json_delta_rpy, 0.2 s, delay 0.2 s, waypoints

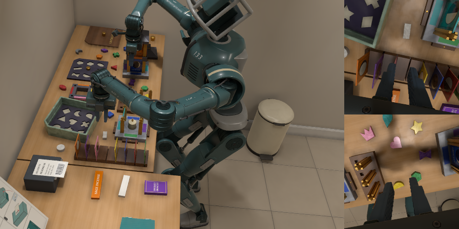R 365 -188 194, 0 0 -100, -17 -99 0, 26. L 508 168 158, 0 0 -100, -98 18 0, 21. Base. Camera 509 1291 1223, -19 -72 -67, -98 15 12

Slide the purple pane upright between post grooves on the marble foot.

{"right": {"position": {"x": 0.4, "y": -0.2, "z": -0.1}, "rotation": {"roll": 0.0, "pitch": -0.2, "yaw": 0.2}}, "left": {"position": {"x": 38.0, "y": 35.9, "z": -4.4}, "rotation": {"roll": 0.2, "pitch": -0.2, "yaw": 0.0}}, "base": {"forward": 0.5, "left": 0.6, "turn_left": 0.0}}
